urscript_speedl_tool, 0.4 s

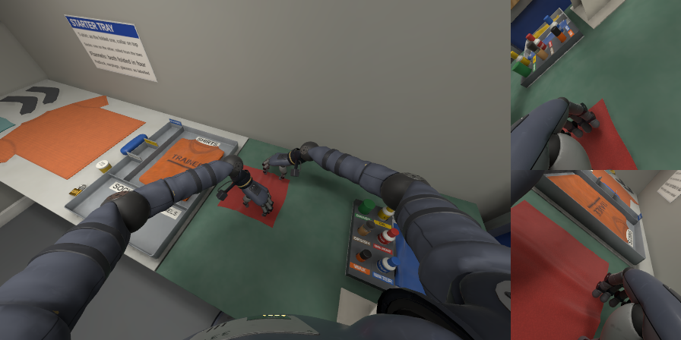R 84 656 521, -8 100 3, -90 -8 43, 57, tips 15 14 124, 21 85 126, 4 86 125, -13 86 121, -28 87 109. L 0 656 348, -6 100 3, -90 -7 43, 60, tips 15 -10 124, 21 -84 126, 4 -85 125, -13 -85 122, -28 -85 109. Base. Head -8 50. Camera 687, 0 77 64, 100 0 0

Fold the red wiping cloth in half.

speedl(in_tool([0.008, 0.031, 0.001, 0.06, -0.02, -0.02]), a=5) # right
rq_move(105) # right
set_thumb([0.000, 0.000, 0.000]) # right
set_index([0.000, -0.002, 0.000]) # right
set_middle([0.000, 0.000, 0.000]) # right
set_ring([0.000, 0.000, 0.000]) # right
set_little([0.000, 0.000, 0.000]) # right
speedl(in_tool([0.000, 0.026, 0.000, 0.05, 0.00, 0.00]), a=5) # left
rq_move(109) # left
set_thumb([-0.001, 0.001, 0.000]) # left
set_index([0.000, 0.004, 0.000]) # left
set_middle([0.000, 0.000, 0.000]) # left
set_ring([0.000, 0.000, 0.000]) # left
set_little([0.000, 0.000, 0.000]) # left
set_base([0.000, 0.000, 0.000])
set_head([0.00, 0.00])
